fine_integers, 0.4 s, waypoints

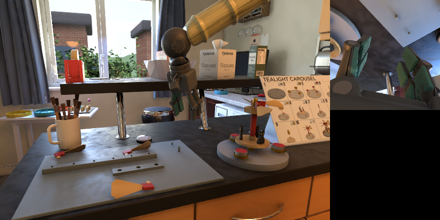R 745 -336 159, 9 -35 -93, 99 12 5, 60. Base. Camera 293 206 311, 70 -68 -21, -69 -72 0
74529,-33609,15880,18812,21073,-2928,6032,0,0,0

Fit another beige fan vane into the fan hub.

84272,-22245,9587,22712,17785,-3796,6032,5,1,0
